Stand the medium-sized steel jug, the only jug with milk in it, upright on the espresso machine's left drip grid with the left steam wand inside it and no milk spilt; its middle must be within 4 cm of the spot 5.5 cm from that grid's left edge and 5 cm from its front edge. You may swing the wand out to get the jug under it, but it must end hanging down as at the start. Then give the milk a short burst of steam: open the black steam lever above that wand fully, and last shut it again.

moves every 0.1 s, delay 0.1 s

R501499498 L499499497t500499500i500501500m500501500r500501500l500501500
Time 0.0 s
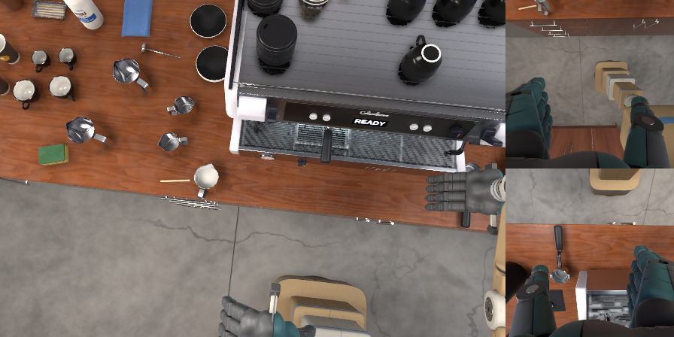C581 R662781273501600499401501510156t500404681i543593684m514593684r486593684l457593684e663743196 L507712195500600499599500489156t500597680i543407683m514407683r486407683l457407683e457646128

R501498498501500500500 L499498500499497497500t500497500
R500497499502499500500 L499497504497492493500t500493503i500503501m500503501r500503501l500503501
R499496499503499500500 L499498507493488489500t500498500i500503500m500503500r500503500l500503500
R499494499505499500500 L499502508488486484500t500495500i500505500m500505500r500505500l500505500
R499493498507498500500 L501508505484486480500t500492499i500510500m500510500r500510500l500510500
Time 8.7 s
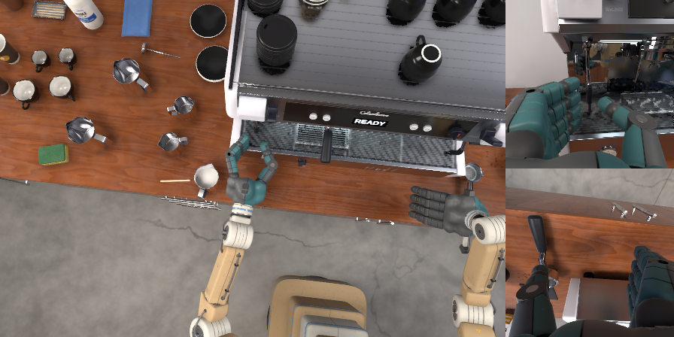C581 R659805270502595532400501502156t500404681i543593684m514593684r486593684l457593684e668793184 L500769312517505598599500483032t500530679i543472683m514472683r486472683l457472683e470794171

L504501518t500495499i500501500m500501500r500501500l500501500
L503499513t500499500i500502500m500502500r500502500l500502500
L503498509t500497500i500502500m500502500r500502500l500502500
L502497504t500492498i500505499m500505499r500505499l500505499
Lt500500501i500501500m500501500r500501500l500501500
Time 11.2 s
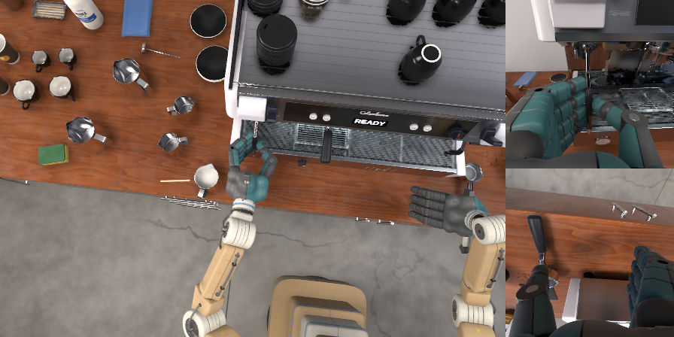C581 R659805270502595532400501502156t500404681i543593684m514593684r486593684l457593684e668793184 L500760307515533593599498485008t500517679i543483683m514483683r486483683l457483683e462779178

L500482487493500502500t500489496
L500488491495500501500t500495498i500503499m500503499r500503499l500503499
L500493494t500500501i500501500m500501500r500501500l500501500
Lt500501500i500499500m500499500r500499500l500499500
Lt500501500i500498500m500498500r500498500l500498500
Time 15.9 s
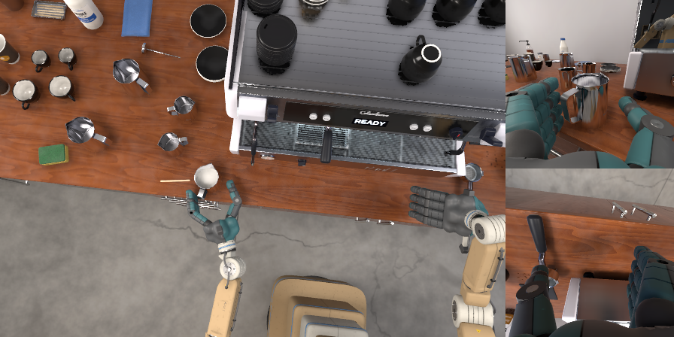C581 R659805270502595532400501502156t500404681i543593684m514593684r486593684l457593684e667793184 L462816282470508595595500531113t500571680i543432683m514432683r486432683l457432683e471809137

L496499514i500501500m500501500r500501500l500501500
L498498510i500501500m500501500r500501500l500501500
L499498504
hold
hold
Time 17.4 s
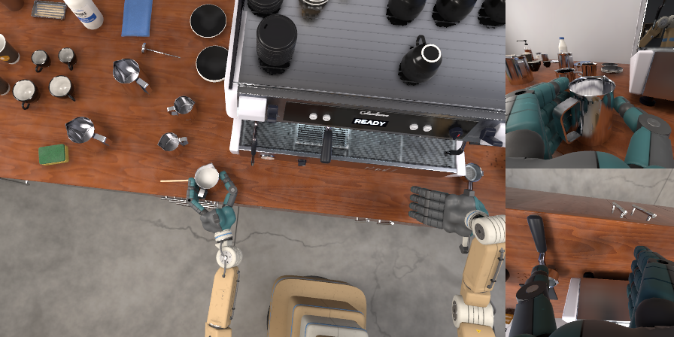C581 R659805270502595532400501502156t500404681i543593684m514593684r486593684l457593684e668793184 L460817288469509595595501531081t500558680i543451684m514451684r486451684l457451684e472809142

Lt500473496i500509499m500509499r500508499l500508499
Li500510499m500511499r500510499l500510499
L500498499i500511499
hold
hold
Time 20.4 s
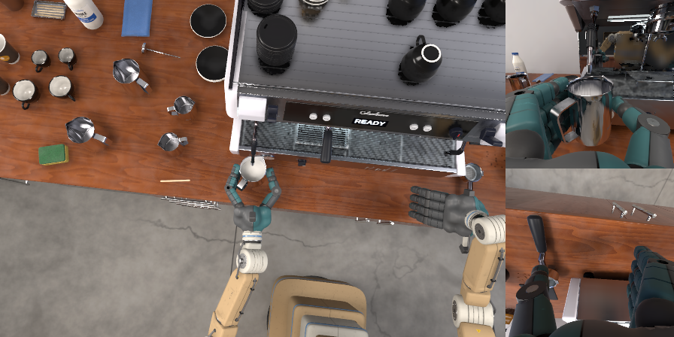C581 R659805270502595532400501502156t500404681i543593684m514593684r486593684l457593684e668793184 L499784290500508600600500500078t500554680i543451684m514451684r486451684l457450684e471806151

L501473502
L501476506500501500500
L502481512500502500500
L502488518500503500500
L503493523501504500500
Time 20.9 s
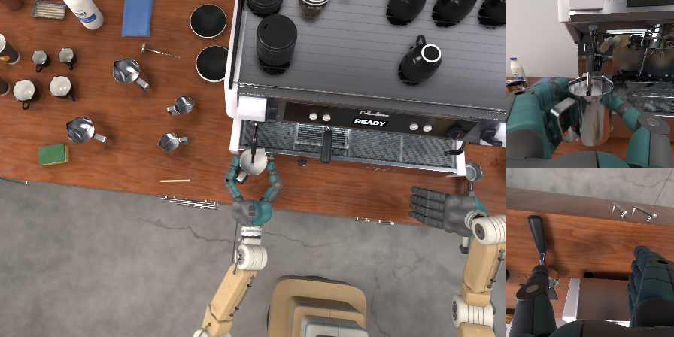C581 R659805270502595532400501502156t500404681i543593684m514593684r486593684l457593684e668793184 L499774297503509600600500497078t500554680i543451684m514451684r486451684l457450684e468800160

L503497524501504500500
L503498523501504500500
L503498522500505500500
L503498522500505501500
L503498522500505501500
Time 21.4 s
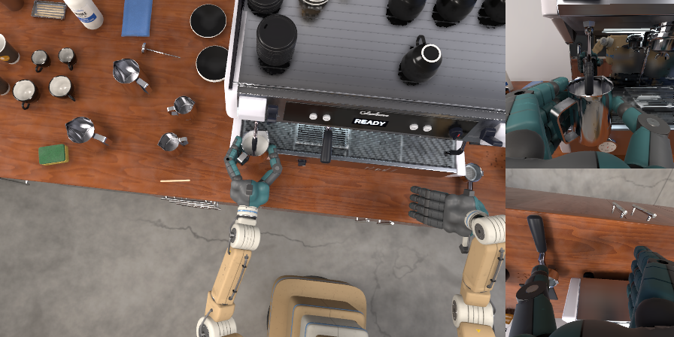C581 R659805270502595532400501502156t500404681i543593684m514593684r486593684l457593684e668793184 L500774311512509599599500488078t500554680i543451684m514451684r486451684l457450684e472798170

L503499521500505500500
L502498519500504500500
L502498517500503500500
L503498514501502500500
L503499511501501500500
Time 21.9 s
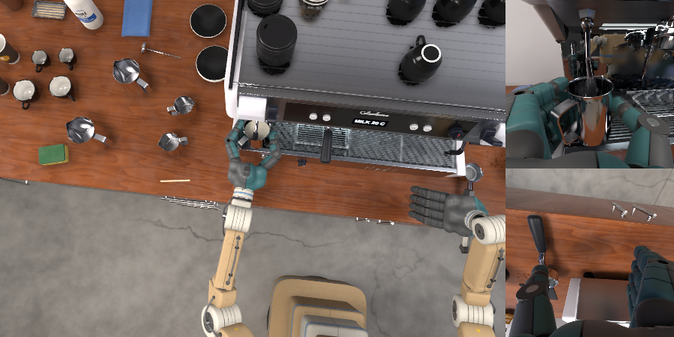C581 R659805270502595532400501502156t500404681i543593684m514593684r486593684l457593684e668793184 L501776322520508598598500480078t500554680i543451684m514451684r486451684l457450684e476795179

L502498508500501500500
L502498506
hold
L501497499
hold
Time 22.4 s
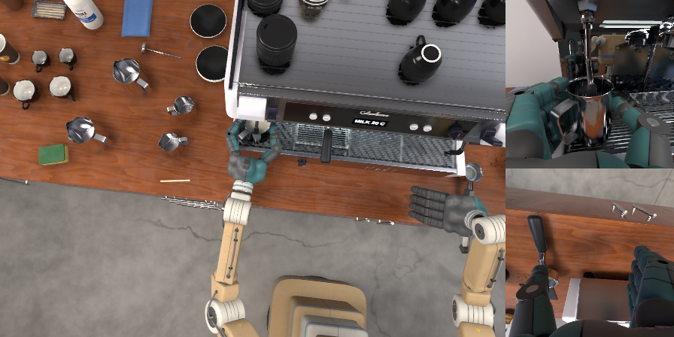C581 R659805270502595532400501502156t500404681i543593684m514593684r486593684l457593684e668793184 L502776326521508597598500479078t500554680i543451684m514451684r486451684l457450684e478794181

hold
hold
hold
L502497498
hold
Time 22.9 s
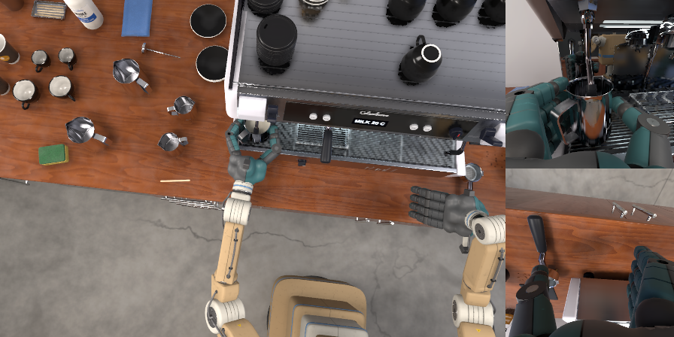C581 R659805270502595532400501502156t500404681i543593684m514593684r486593684l457593684e668793184 L502776326520508598598500479078t500554680i543451684m514451684r486451684l457450684e478794181

hold
hold
L501498497
L501500497
L501502497
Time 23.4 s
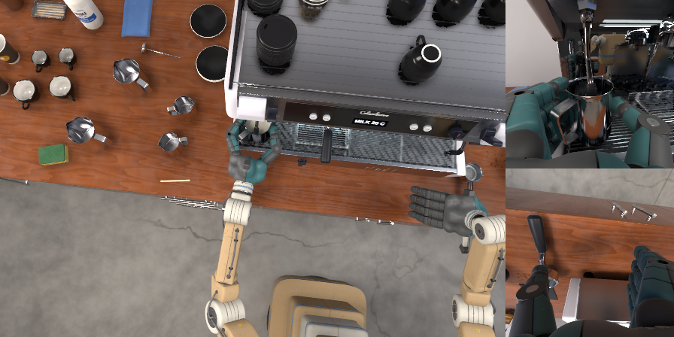C581 R659805270502595532400501502156t500404681i543593684m514593684r486593684l457593684e668793184 L502777325521509598598500479078t500554680i543451684m514451684r486451684l457450684e478794181

L501502497
L501502497
L501497498
hold
hold
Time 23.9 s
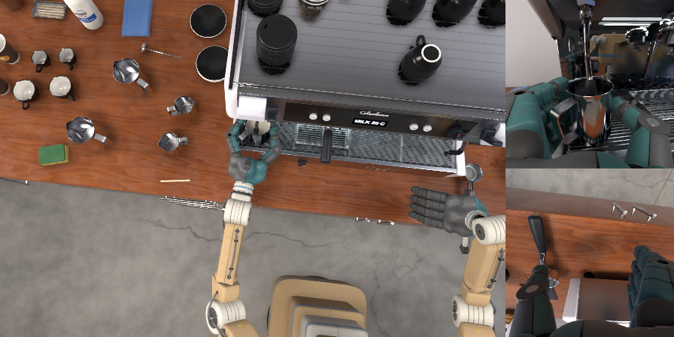C581 R659805270502595532400501502156t500404681i543593684m514593684r486593684l457593684e668793184 L502778325521509597598501479078t500554680i543451684m514451684r486450684l457450684e478794181

hold
hold
hold
Lt500478498i500509499m500509499r500509499l500509499
Lt500492500i500499500m500499500r500499500l500499500
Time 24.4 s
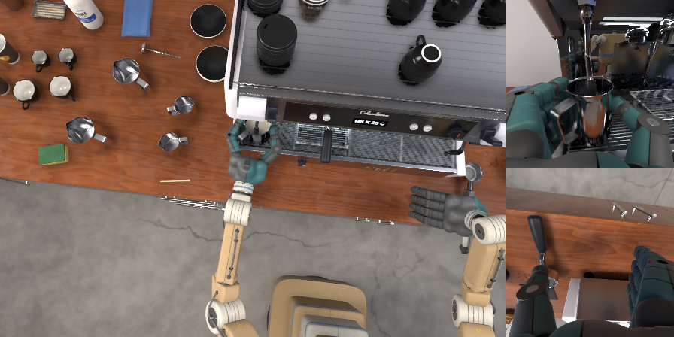C581 R659805270502595532400501502156t500404681i543593684m514593684r486593684l457593684e668793184 L502778325521509598598501479078t500554680i543450684m514451684r486450684l457450684e478794181

Lt500507501i500490500m500490500r500490500l500490500
Lt500512501i500486500m500486500r500486500l500486500
Lt500514501m500487500r500487500l500487500
Lt500511500m500493500r500493500l500492500
Lt500505500l500497500
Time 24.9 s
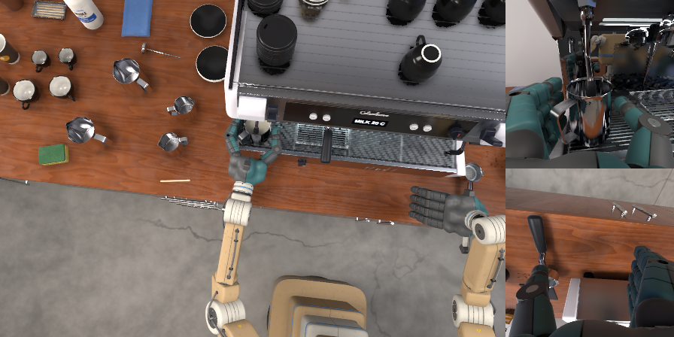C581 R659805270502595532400501502156t500404681i543593684m514593684r486593684l457593684e668793184 L502777325520508598598500479103t500565681i543437684m514437684r486437684l457437684e478794181

hold
L500497494
L498494486
L494488479
L490480474500499500500
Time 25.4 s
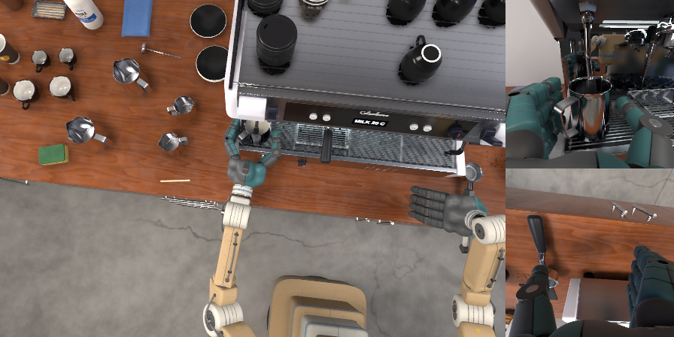C581 R659805270502595532400501502156t500404681i543593684m514593684r486593684l457593684e668793184 L500775320520508598598500480105t500567681i543436684m514436684r486436684l457436684e474794177

L487470473499498500500t500496500i500505500m500505500r500505500l500505500
L486461475499498500500t500490500i500510500m500510500r500510500l500510500
L489454478499497500500t500489500i500511500m500511500r500511500l500511500
L494451480499497500500t500489500i500511500m500511500r500511500l500511500
L500447482500497500500t500489500i500511500m500511500r500511500l500511500
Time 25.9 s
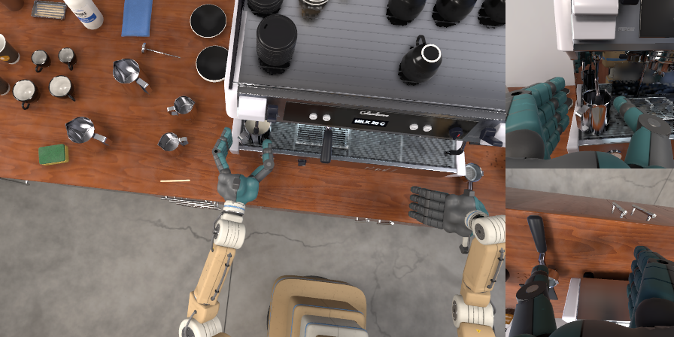C581 R659805270502595532400501502156t500404681i543593684m514593684r486593684l457593684e668793184 L494755308515510598599499484086t500558681i543447684m514447684r486447684l457447684e458781171

L504446483500496501500t500489500i500510500m500510500r500510500l500510500
L507445485500496501500t500496500i500505500m500505500r500505500l500505500
L508446486499497500500t500495500i500504500m500504500r500504500l500504500
L508446487499497500500t500498499i500501499m500501499r500501499l500501499
L507446488500497500500t500493499i500503499m500503499r500503499l500503499
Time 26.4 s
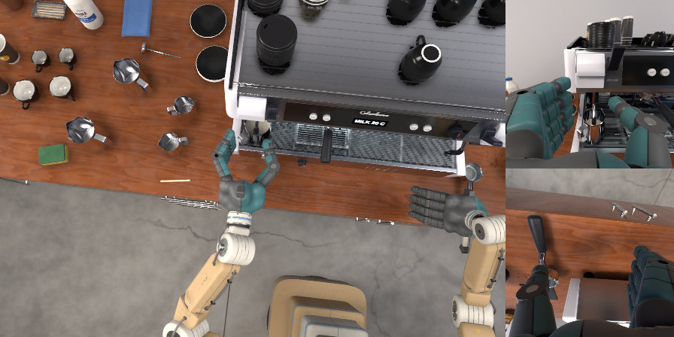C581 R659805270502595532400501502156t500404681i543593684m514593684r486593684l457593684e668793184 L497727301509512599600500491069t500550681i543456684m514456684r486456684l457456684e453764177

L505451490500497500500t500499500i500501500m500501500r500501500l500501500
L503460492t500495499i500503500m500503500r500503500l500503500
L501473494500499500500t500499500i500499500m500499500r500499500l500499500
L500488496i500499500m500499500r500499500l500499500
Li500499500m500499500r500499500l500499500
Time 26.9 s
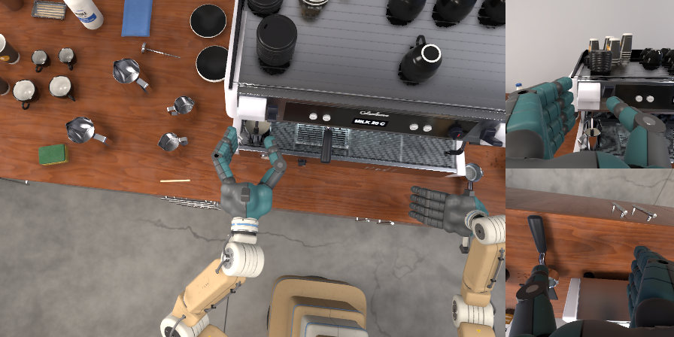C581 R659805270502595532400501502156t500404681i543593684m514593684r486593684l457593684e668793184 L498709298506513599600499494064t500546680i543457683m514457683r486457683l457457683e455754183

hold
hold
L502491503
L502484509
L503480514
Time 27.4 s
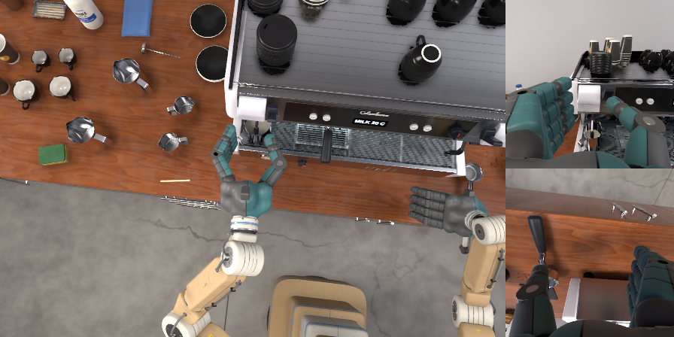C581 R659805270502595532400501502156t500404681i543593684m514593684r486593684l457593684e668793184 L498707300506513599600499494064t500547680i543457683m514457683r486457683l457457683e457754187

L503481516
L503489515
L503499512
L501508505
L500513500
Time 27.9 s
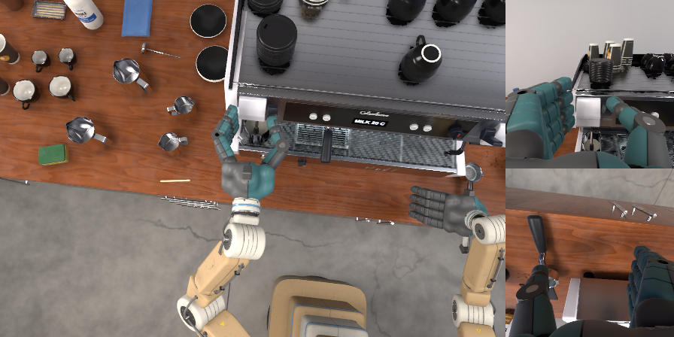C581 R659805270502595532400501502156t500404681i543593684m514593684r486593684l457593684e668793184 L499704308506513599600499494064t500547680i543457683m514457683r486457683l457457683e465755194

L500515497
L500518499
L500519502499499501500
L500518504t500502501
L501511503
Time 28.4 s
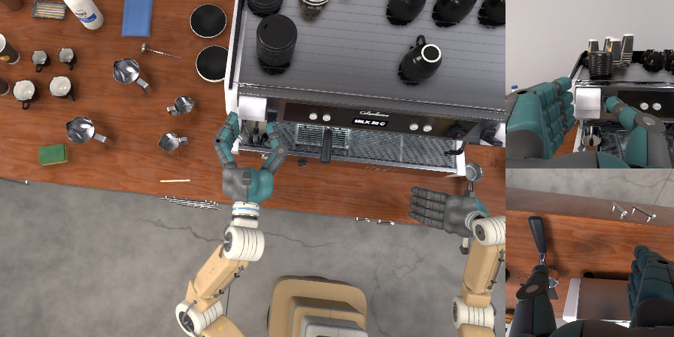C581 R659806270502595532400501502156t500404681i543593684m514593684r486593684l457593684e667793184 L499713308506513599600499494064t500546680i543457683m514457683r486457683l457457683e464761191

L501504497
hold
Lt500501500
L501500496t500501500
hold
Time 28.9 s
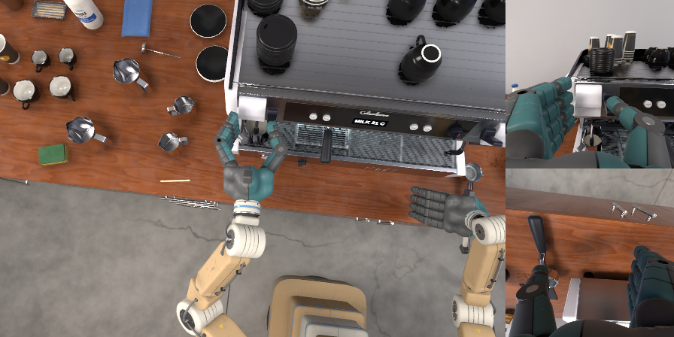C581 R659805270502595532400501502156t500404681i543593684m514593684r486593684l457593684e668793184 L499714308505512599600499495065t500547681i543457683m514457683r486457683l457457683e463761191

L500499496
L500497491
L499496484
L498500477
L498506476
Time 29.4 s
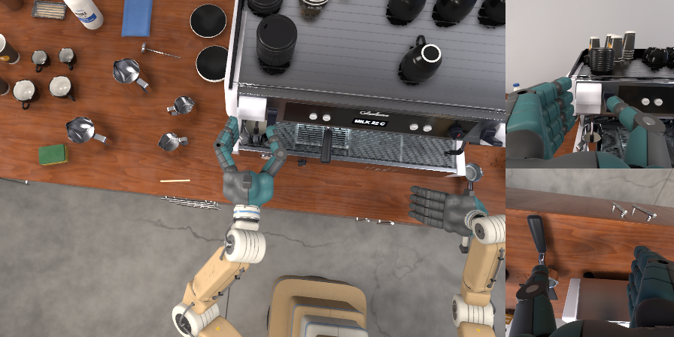C581 R659805270502595532400501502156t500404681i543593684m514593684r486593684l457593684e668793184 L498714302505513599600499495065t500548681i543457683m514457683r486457683l457457683e458759186

L499514485t500499500
L501521497
L503519510
L503510518
L504499517
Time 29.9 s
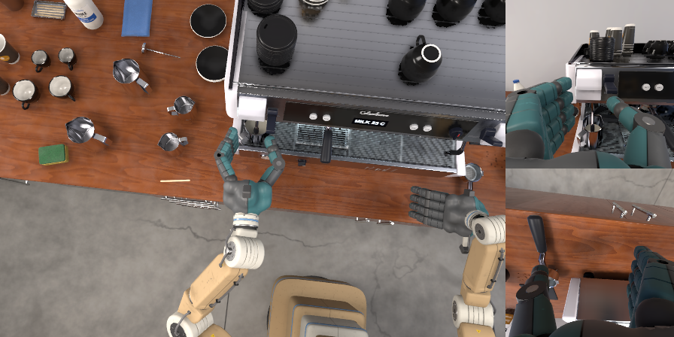C581 R659805270502595532400501502156t500404681i543593684m514593684r486593684l457593684e668793184 L498723303505513599600499495065t500547681i543457683m514457683r486457683l457457683e459765184

L503489510
L501482503
L500479499
L501481498
L501483499
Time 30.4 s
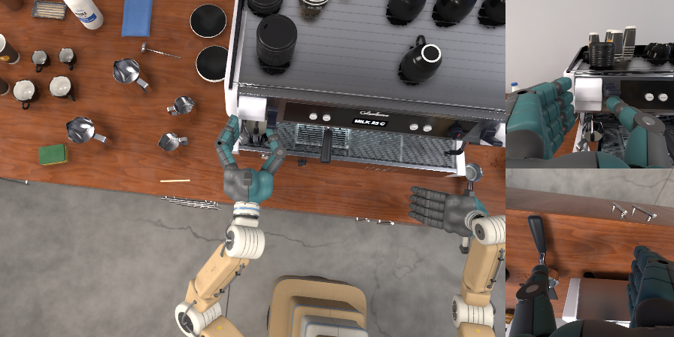C581 R659805270502595532400501502156t500404681i543593684m514593684r486593684l457593684e668793184 L499716307506513599600500494065t500547681i543457683m514457683r486457683l457457683e462762189

L501485499t500500499
L501488499
Lt500500499
hold
hold
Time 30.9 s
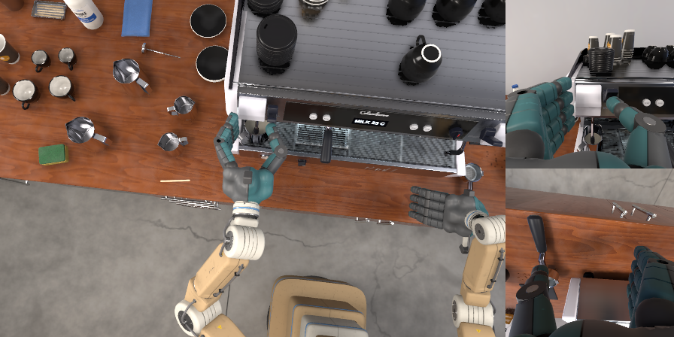C581 R659805270502595532400501502156t500404681i543593684m514593684r486593684l457593684e668793184 L499713307506513599600500494064t500547680i543457683m514457683r486457683l457457683e463760190

L500497492t500501500i500498500m500498500r500498500l500498500
L499499483t500503501i500497500m500497500r500497500l500497500
L497503474t500504501i500496500m500496500r500496500l500496500
L496505468i500498500m500498500r500498500l500498500
L496505466t500505500i500496500m500496500r500496500l500496500
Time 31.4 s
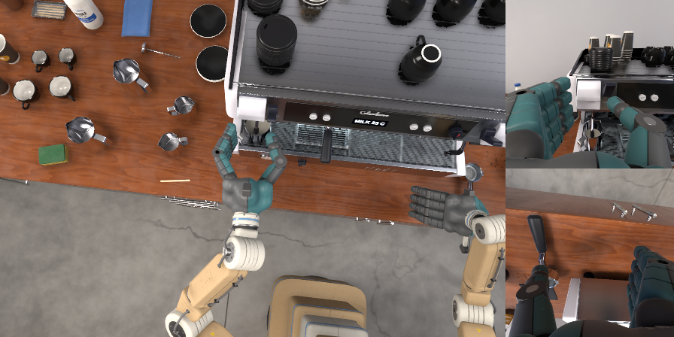C581 R659805270502595532400501502156t500404681i543593684m514593684r486593684l457593684e668793184 L498714297505512599600500495069t500549680i543454683m514454683r486454683l457454683e453756180

L497505468t500503500i500498500m500498500r500498500l500498500
L498504473t500505500i500496500m500496500r500496500l500496500
L499503479i500497500m500497500r500497500l500497500
L499501488t500503500
hold
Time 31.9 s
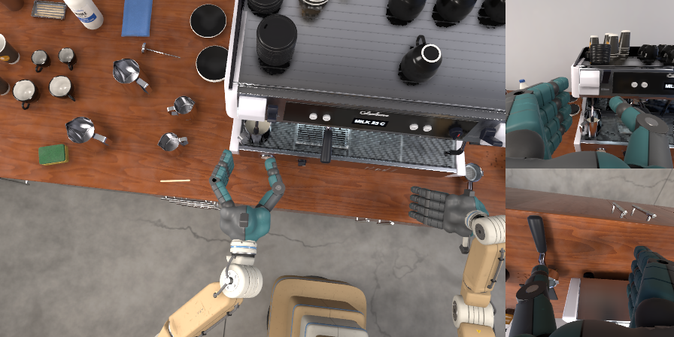C581 R659805270502595532400501502156t500404681i543593684m514593684r486593684l457593684e668793184 L497717285505512599600499495078t500553680i543450683m514450683r486450683l457450683e442743164

L500499498
hold
hold
hold
L500498495
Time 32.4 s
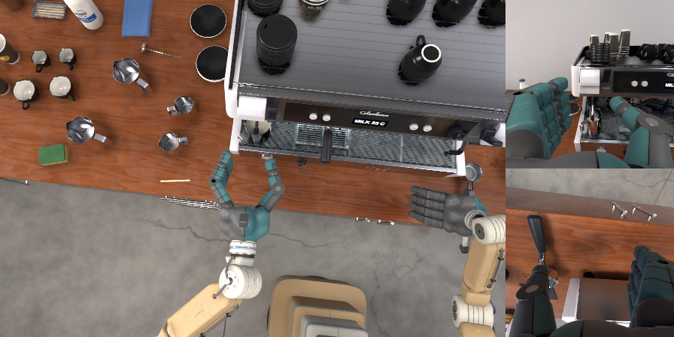C581 R659805270502595532400501502156t500404681i543593684m514593684r486593684l457593684e668793184 L496717285505513599600499495078t500554680i543450683m514450683r486450683l457450683e442742163

hold
hold
L500498497
hold
hold
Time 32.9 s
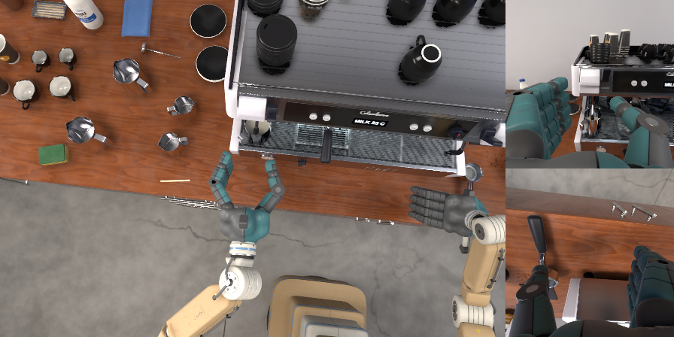C581 R659805270502595532400501502156t500404681i543593684m514593684r486593684l457593684e668793184 L496717285505513599600499495078t500554680i543450683m514450683r486450683l457450683e442741163

hold
hold
hold
hold
hold
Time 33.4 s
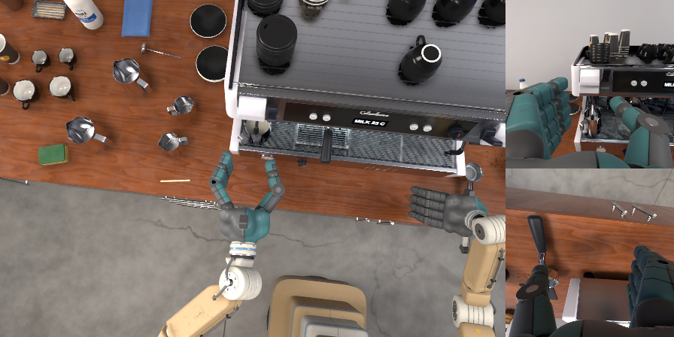C581 R659805270502595532400501502156t500404681i543593684m514593684r486593684l457593684e668793184 L496717285505513599600499495078t500554680i543450683m514450683r486450683l457450683e442741163

hold
hold
hold
hold
hold
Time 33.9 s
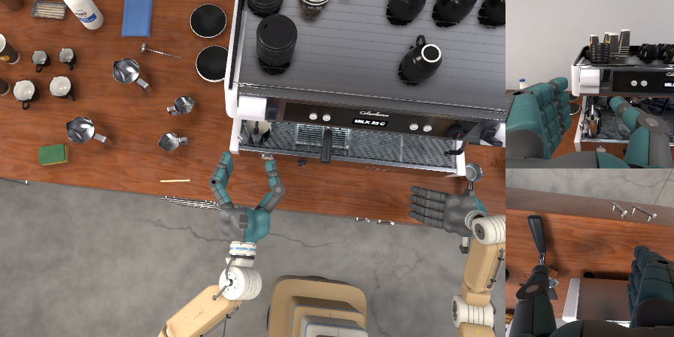C581 R659805270502595532400501502156t500404681i543593684m514593684r486593684l457593684e668793184 L496717285505513599600499495078t500554680i543450683m514450683r486450683l457450683e442741163

hold
hold
hold
hold
hold
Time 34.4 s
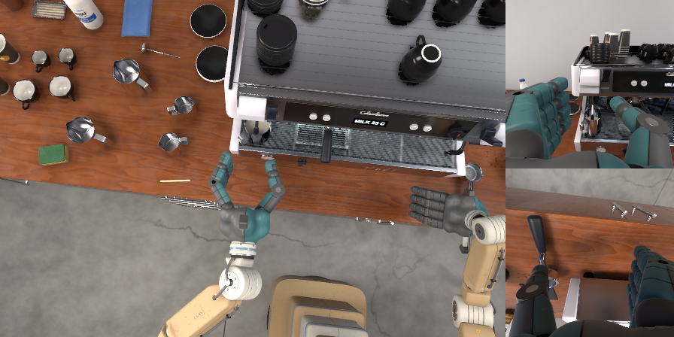C581 R659805270502595532400501502156t500404681i543593684m514593684r486593684l457593684e668793184 L496717285505513599600499495078t500554680i543450683m514450683r486450683l457450683e442741163

done
